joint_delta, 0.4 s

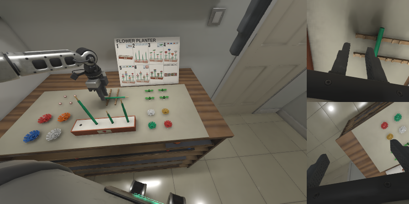R joints 148 35 -106 104 -41 98 -114, 318 -123 409, 0 0 -100, 0 100 0, 110. L joints 91 67 -103 92 -87 80 -51, 435 382 78, -6 -3 -100, 97 24 -7, 28. Torso joints 435. Base. Camera 117 20 468, 65 17 -74, 26 -97 0

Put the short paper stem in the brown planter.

R500501500501500499500500 L505356445423405555627500 B500500500
